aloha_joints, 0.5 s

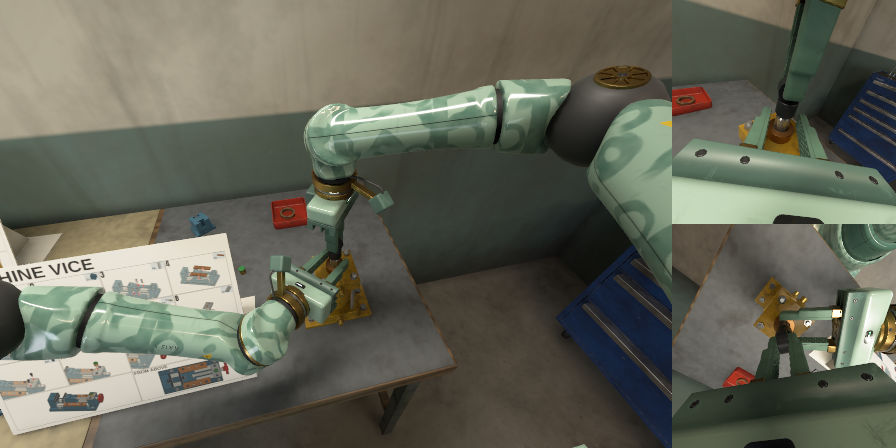R joints 103 24 -107 91 126 -92 38, 482 -96 229, -1 0 -100, -82 58 1, 14. L joints 77 17 -118 104 -18 -61 -47, 475 -91 181, 70 -69 -17, -70 -71 0, 36. Torso joints 399. Base. Head -13 44. Camera 125 -18 621, 71 -16 -69, -22 -98 0
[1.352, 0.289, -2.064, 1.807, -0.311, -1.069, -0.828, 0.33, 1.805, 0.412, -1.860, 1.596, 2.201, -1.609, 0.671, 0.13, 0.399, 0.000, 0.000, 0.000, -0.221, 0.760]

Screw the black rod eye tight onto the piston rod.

[1.353, 0.289, -2.065, 1.805, -0.312, -1.066, -0.827, 0.33, 1.940, 0.366, -2.054, 1.602, 2.254, -1.414, 1.683, 0.00, 0.399, 0.000, 0.000, 0.000, -0.221, 0.760]
